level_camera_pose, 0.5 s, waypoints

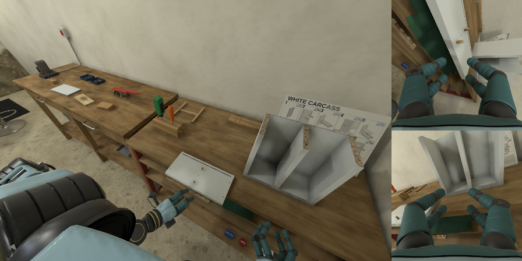R 246 557 129, 33 2 94, 90 30 -32, 40, tips 18 -28 131, 19 28 131, -19 28 131, -19 -28 131. L -39 612 254, 67 40 63, 42 -90 12, 35, tips 19 26 131, 19 -26 131, -19 -26 131, -19 26 131. Base. Head 34 43. Camera 656, 0 68 73, 100 0 0
R562639282533502594590530468040t500500500i500500500m500500500r500500500 L490653313567540563542410512035t500500500i500500500m500500500r500500500 B500500500 E500500

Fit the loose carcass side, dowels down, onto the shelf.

Rt500500499 L500655311550500587500400500036i500499500
